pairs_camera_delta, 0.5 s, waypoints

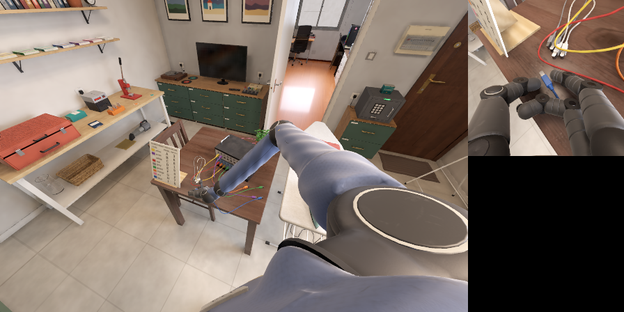R -256 241 1154, -45 6 89, 88 -12 45, 0, tips 0 -20 169, 15 16 178, -15 -25 119. Base. Camera 1736, 0 -72 -69

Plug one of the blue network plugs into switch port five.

position x=+0 y=+4 z=+4 rotation rx=-0.1 ry=+0.0 rz=-0.7 thumb thumb_x=+0 thumb_y=+0 thumb_z=+0 index index_x=+0 index_y=+1 index_z=-1 middle middle_x=+0 middle_y=+0 middle_z=+0 | base forward=+0 left=+0 turn_left=+0.0
